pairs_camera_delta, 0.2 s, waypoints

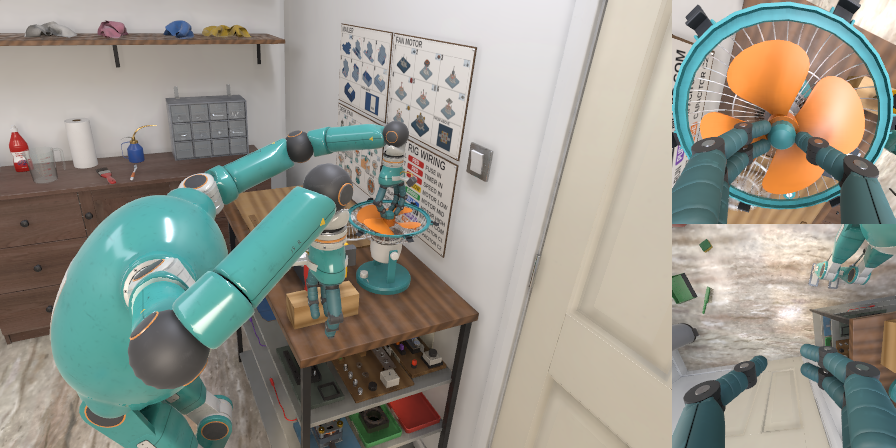R -17 158 783, -2 90 44, -29 -43 86, 36, tips 0 -27 145, 12 26 147, -12 26 146. L 156 -37 1392, -3 89 45, -75 27 -60, 26, tips 0 21 144, 12 -22 146, -12 -22 146. Base. Camera 821, 3 -90 -44

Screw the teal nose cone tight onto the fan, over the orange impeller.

R: position x=+0 y=+0 z=+0 thumb thumb_x=+0 thumb_y=+0 thumb_z=+0 index index_x=+0 index_y=+0 index_z=-1 middle middle_x=+0 middle_y=+0 middle_z=+0 | L: position x=+0 y=-10 z=-5 rotation rx=+0.0 ry=+0.2 rz=+0.0 grip=+8 thumb thumb_x=+0 thumb_y=+5 thumb_z=+0 index index_x=+0 index_y=-5 index_z=+0 middle middle_x=+0 middle_y=-5 middle_z=+0 | base forward=+0 left=+0 turn_left=+0.0
